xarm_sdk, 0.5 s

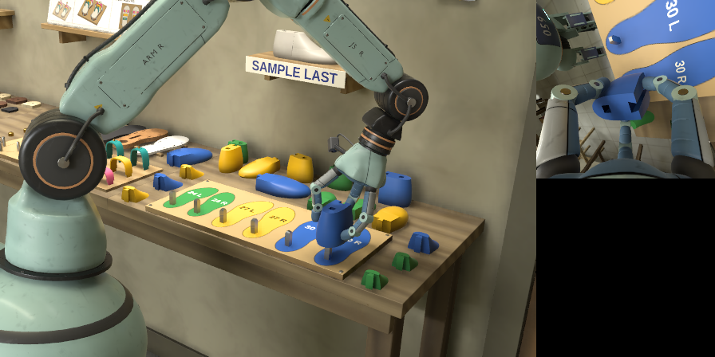R 333 -260 81, -27 28 -92, 58 -71 -39, 53, tips 0 -33 146, 30 17 146, -31 18 146. Base. Camera -596 -747 552, 77 53 -35, 57 -82 3
arm.set_servo_cartesian([333.0, -260.2, 80.8, -156.9, 1.9, 39.8])
arm.set_gripper_position(317)
arm.move_thumb(0.0, -33.3, 146.0)
arm.move_index(29.6, 17.4, 146.2)
arm.move_middle(-31.3, 17.7, 146.3)
base.move(0.0, 0.0, 0.0)

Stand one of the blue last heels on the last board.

arm.set_servo_cartesian([332.7, -259.1, 54.3, -157.0, 2.0, 40.5])
arm.set_gripper_position(229)
arm.move_thumb(0.0, -20.5, 141.9)
arm.move_index(11.1, 8.7, 139.3)
arm.move_middle(-12.9, 6.5, 139.3)
base.move(0.2, 0.0, 0.0)
